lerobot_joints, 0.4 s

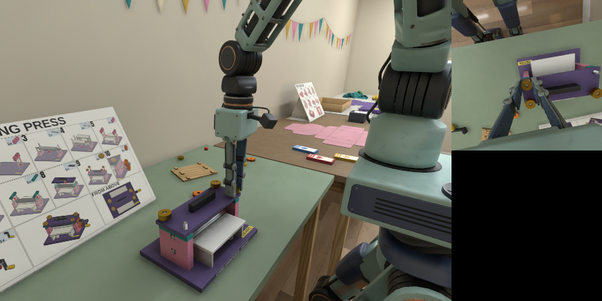R joints -82 33 -63 133 48 41 158, 334 164 927, 0 1 -100, -10 100 1, 26. Torso joints 386. Base. Camera 43 638 1203, 53 -79 -33, -83 -56 3
{"j1.pos": -82.1, "j2.pos": 32.7, "j3.pos": -62.7, "j4.pos": 132.8, "j5.pos": 47.9, "j6.pos": 41.4, "j7.pos": 158.5, "grip.pos": 18, "t1.pos": 385.6, "forward.pos": 0.0, "left.pos": 0.0, "turn_left.pos": 0.0}

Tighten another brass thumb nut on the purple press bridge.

{"j1.pos": -79.5, "j2.pos": 30.6, "j3.pos": -59.3, "j4.pos": 132.7, "j5.pos": 44.8, "j6.pos": 39.6, "j7.pos": 146.8, "grip.pos": 27, "t1.pos": 385.4, "forward.pos": 0.0, "left.pos": 0.1, "turn_left.pos": 0.0}
